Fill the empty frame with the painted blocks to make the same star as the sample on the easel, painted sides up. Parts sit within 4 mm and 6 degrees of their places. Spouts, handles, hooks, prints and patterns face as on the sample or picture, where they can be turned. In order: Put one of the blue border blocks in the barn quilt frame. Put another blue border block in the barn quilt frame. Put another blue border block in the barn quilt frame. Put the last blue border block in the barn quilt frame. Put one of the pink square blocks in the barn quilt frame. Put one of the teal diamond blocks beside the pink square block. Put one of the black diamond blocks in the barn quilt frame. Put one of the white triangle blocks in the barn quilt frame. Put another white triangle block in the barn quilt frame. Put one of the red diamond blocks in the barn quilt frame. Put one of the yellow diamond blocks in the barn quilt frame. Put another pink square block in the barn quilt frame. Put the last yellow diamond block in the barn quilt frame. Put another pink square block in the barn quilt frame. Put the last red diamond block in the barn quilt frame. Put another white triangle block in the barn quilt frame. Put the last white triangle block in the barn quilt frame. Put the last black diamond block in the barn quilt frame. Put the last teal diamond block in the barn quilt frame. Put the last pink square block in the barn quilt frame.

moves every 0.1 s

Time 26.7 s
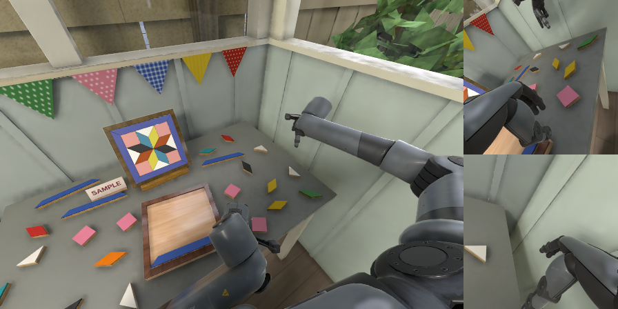C544 R577624405500600500524500597096t517487622i529606623m506607625r487540567e608567298 L510633306500600500492500400033t517478623i526429624m506428624r487460566e441624235

R497500501
hold
R501500499
hold
hold
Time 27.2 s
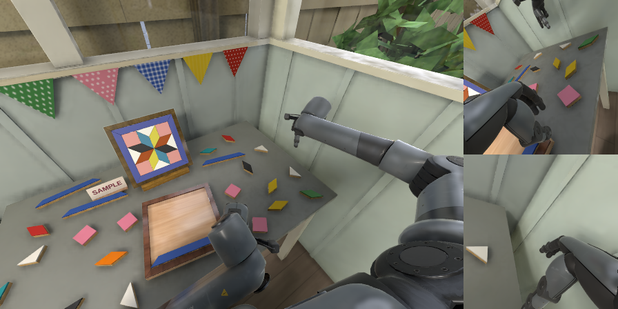C544 R577624405500600500524500597096t517487622i529606623m506607625r487540567e608568298 L510633306500600500492500400033t517478623i526429624m506428624r487460566e441624235

L500500500
hold
hold
R490501499500498500500t500505501i500496501m500495500 L490500501500499500500t500503500i500497500m500497500
R478503498500495500500t500510502i499490501m500489500 L478500504500498500500
